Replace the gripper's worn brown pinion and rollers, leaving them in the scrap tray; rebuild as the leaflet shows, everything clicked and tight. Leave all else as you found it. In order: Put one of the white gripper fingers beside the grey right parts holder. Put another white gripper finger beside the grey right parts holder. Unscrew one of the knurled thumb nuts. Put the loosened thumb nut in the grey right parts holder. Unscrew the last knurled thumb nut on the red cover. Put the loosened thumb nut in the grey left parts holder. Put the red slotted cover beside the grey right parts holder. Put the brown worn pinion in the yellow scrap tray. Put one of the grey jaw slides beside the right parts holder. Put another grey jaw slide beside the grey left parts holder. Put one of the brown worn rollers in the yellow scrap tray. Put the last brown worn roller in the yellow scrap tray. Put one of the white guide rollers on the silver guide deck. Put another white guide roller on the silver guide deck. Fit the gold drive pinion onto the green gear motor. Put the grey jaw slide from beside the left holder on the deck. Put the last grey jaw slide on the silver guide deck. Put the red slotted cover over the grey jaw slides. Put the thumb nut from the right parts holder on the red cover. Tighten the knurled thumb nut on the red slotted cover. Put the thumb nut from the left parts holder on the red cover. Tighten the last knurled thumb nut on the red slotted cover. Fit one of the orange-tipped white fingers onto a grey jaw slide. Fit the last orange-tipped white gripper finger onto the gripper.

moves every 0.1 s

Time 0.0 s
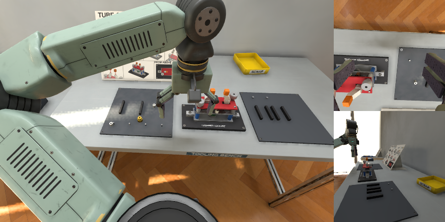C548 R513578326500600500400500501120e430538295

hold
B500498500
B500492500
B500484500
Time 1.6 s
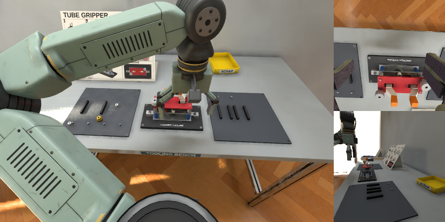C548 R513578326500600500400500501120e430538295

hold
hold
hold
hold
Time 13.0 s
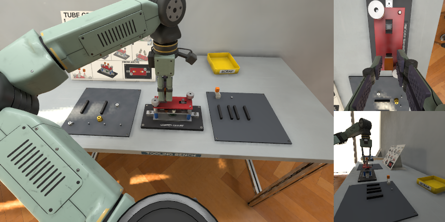C548 R498580351500600500494500400027e430538295

hold
hold
hold
hold
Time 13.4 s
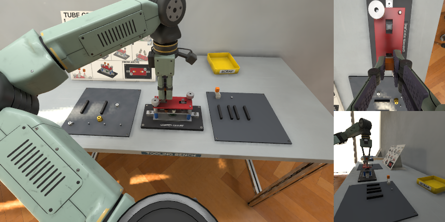C548 R498580351500600500495500400013e430538295

hold
hold
hold
R500499500
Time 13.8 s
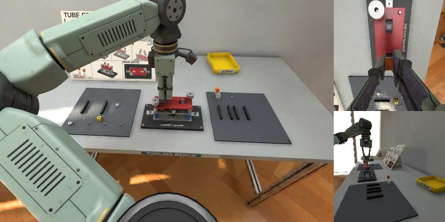C548 R498580351500600500495500400013e430538295

R500495500
R500490500
R500487500
R500487500
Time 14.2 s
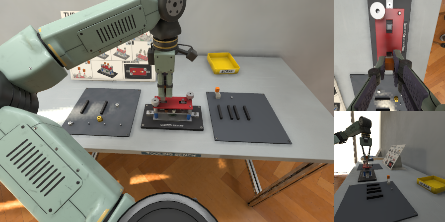C548 R498577351500600500495500400013e431537295

R501484500
R505485502
R519490507
R534496512
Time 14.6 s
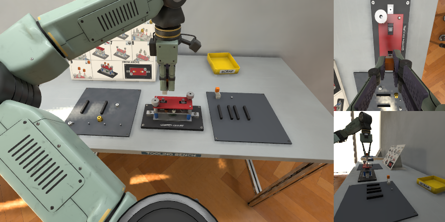C548 R502572352500600500495500400013e434534297

R546500517
R553503519
R556506520e540507541
R557508520e542512540
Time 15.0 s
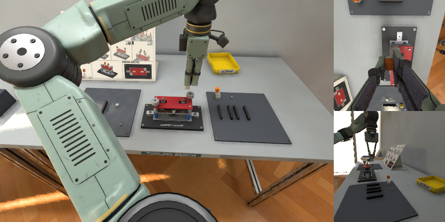C548 R522572360499600499495499400013e449532312

R556514520
R553517519
R554520519
R553521519
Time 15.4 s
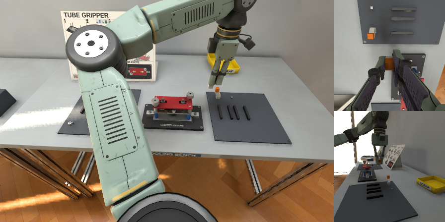C548 R545579368499600499495499400013e469536325

R552524518
R549526518
R544530516
R536531514
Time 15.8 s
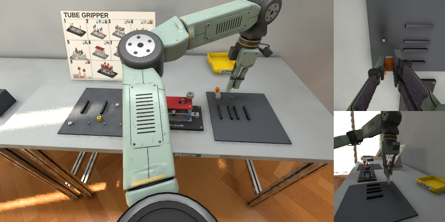C548 R564588374499600499495499400013e488541332

R523526509
R512519504
R504510502
hold
